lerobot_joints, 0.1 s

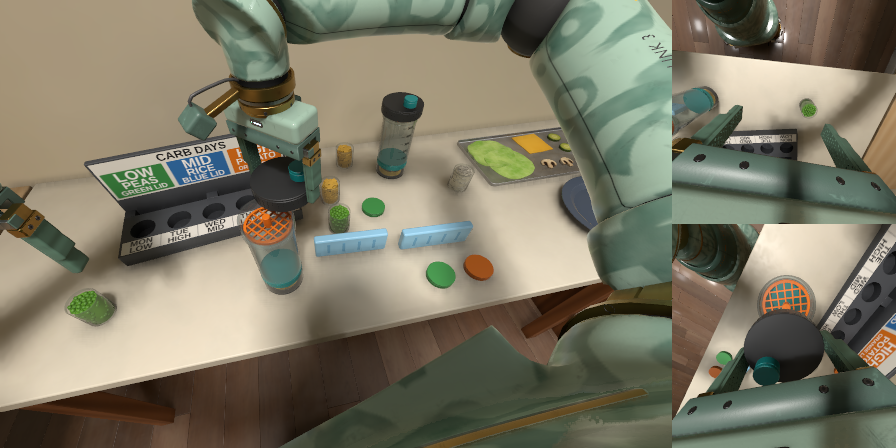R joints 113 29 -96 104 -110 108 -84, 440 -98 250, 0 -1 -100, 83 55 0, 96. L joints 96 48 -73 113 147 -134 -87, 427 218 259, 0 0 -100, 37 93 0, 110. Torso joints 358. Base. Head -26 51. Camera 127 -33 529, 56 -28 -78, -44 -90 0
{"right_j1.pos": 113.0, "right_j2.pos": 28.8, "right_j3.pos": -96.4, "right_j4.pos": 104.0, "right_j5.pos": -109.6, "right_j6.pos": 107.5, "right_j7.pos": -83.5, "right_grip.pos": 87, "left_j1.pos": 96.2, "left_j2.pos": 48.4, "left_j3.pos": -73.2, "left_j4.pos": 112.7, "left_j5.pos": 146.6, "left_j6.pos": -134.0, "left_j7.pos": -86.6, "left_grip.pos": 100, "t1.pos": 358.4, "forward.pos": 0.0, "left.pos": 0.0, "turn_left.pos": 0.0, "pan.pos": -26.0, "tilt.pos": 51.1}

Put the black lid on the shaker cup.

{"right_j1.pos": 112.9, "right_j2.pos": 28.4, "right_j3.pos": -96.3, "right_j4.pos": 104.0, "right_j5.pos": -109.5, "right_j6.pos": 107.2, "right_j7.pos": -84.4, "right_grip.pos": 78, "left_j1.pos": 96.1, "left_j2.pos": 48.4, "left_j3.pos": -73.1, "left_j4.pos": 112.8, "left_j5.pos": 146.5, "left_j6.pos": -134.0, "left_j7.pos": -86.7, "left_grip.pos": 100, "t1.pos": 358.4, "forward.pos": -0.1, "left.pos": -0.1, "turn_left.pos": 0.0, "pan.pos": -26.0, "tilt.pos": 51.1}
